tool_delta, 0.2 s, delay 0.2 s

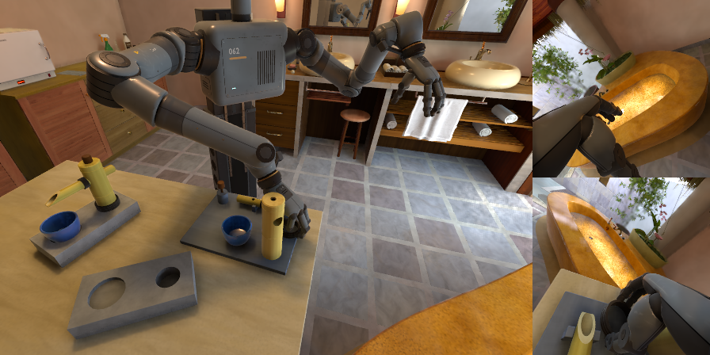R 70 520 500, 0 100 0, 77 -1 -64, 54, tips 17 11 123, 27 81 124, 6 82 124, -13 40 62. L 442 265 750, 0 100 0, -50 0 87, 96, tips 17 13 122, 29 -106 123, 6 -107 125, -18 -107 121. Base. Camera 553, 1 58 81, 100 -1 0

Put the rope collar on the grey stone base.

R500500480500500500485t501514498i499494499m500493499r500501496 B500500500
